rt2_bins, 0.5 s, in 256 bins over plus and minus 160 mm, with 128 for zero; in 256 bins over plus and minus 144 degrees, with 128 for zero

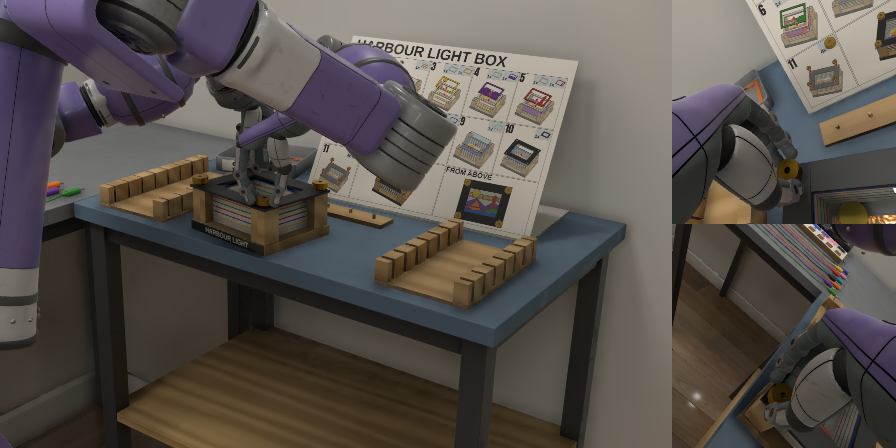R 447 8 90, -1 0 -100, -20 98 0, 20, tips 16 29 125, 24 63 125, 6 64 125, -10 40 66. L 584 139 93, 2 -1 -100, -97 -26 -1, 20, tips 15 -29 124, 24 -63 126, 6 -64 125, -10 -40 66. Base. Camera -526 -816 503, 77 55 -34, 59 -81 2

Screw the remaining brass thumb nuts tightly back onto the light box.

0 128 128 127 128 128 90 250 129 135 126 127 125 127 128 125 126 128 128 124 128 128 127 128 128 90 248 128 121 126 127 131 127 128 131 127 128 128 126 128 128 128
